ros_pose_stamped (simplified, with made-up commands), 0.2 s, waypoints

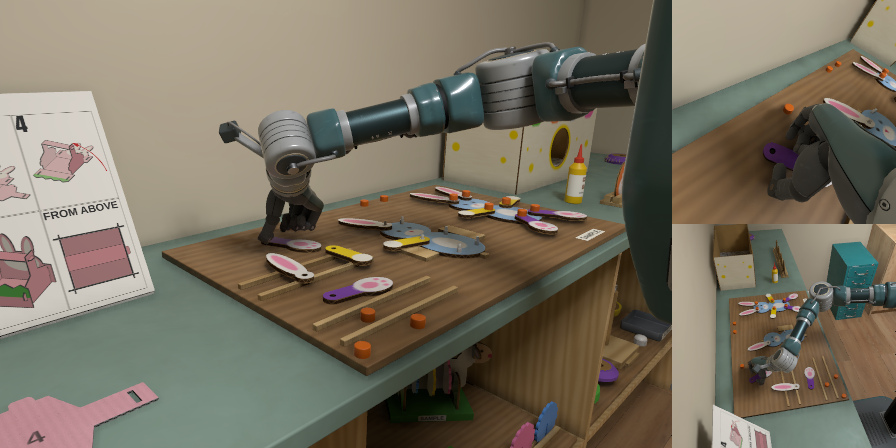R 700 -100 23, 31 13 -94, 40 -92 1, 22, tips 16 21 107, 17 72 107, 6 44 74, -10 41 66, -21 39 60. Base. Camera 19 417 312, 69 -66 -30, -69 -72 1
pose: {position: {x: 0.6999, y: -0.1005, z: 0.0232}, orientation: {x: -0.964, y: -0.201, z: -0.168, w: 0.031}}
gripper: {position: 0.0219}
thumb: {thumb_x: 0.0164, thumb_y: 0.0211, thumb_z: 0.1067}
index: {index_x: 0.0167, index_y: 0.0721, index_z: 0.1075}
middle: {middle_x: 0.0062, middle_y: 0.0440, middle_z: 0.0739}
ring: {ring_x: -0.0096, ring_y: 0.0405, ring_z: 0.0657}
little: {little_x: -0.0209, little_y: 0.0388, little_z: 0.0597}
base: {forward: 0.0000, left: 0.0000, turn_left: 0.000}

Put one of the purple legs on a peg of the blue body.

pose: {position: {x: 0.6995, y: -0.1008, z: 0.0227}, orientation: {x: -0.964, y: -0.203, z: -0.170, w: 0.030}}
gripper: {position: 0.0226}
thumb: {thumb_x: 0.0170, thumb_y: 0.0207, thumb_z: 0.1068}
index: {index_x: 0.0167, index_y: 0.0725, index_z: 0.1084}
middle: {middle_x: 0.0062, middle_y: 0.0441, middle_z: 0.0733}
ring: {ring_x: -0.0096, ring_y: 0.0405, ring_z: 0.0649}
little: {little_x: -0.0207, little_y: 0.0388, little_z: 0.0597}
base: {forward: -0.0002, left: -0.0008, turn_left: -0.001}
